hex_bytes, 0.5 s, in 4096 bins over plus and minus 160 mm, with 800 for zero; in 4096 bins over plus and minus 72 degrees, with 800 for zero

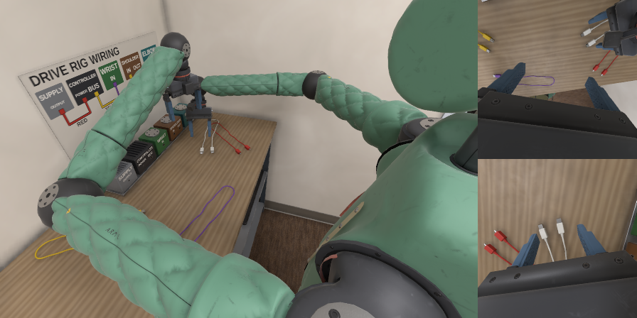R -177 569 869, 1 94 -35, -100 0 -1, 70. L -191 382 733, 0 100 0, 67 0 74, 110. Base. Camera 1485, 0 64 77, 100 0 0

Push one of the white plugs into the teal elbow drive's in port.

6C082CB377FF7FE800AC9800800800800800800000800800800
